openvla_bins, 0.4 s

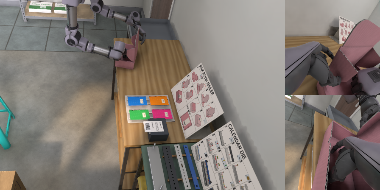R -160 -280 1887, -15 66 74, 40 -64 65, 45, tips 16 5 125, 24 86 126, 5 43 74, -11 40 66, -27 38 59. L -37 -415 1885, -35 93 -13, -93 -34 13, 35, tips 15 -11 124, 23 -80 125, 5 -44 74, -11 -40 66, -27 -38 59. Base. Camera 2039, 14 -66 -73

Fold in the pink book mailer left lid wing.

128 128 128 128 128 128 113 127 129 128 128 129 128 128 128 128 128 128 128 128 128 128 131 133 124 128 128 128 56 128 123 128 127 133 128 128 128 125 128 128 126 128 128 127 128 128 128
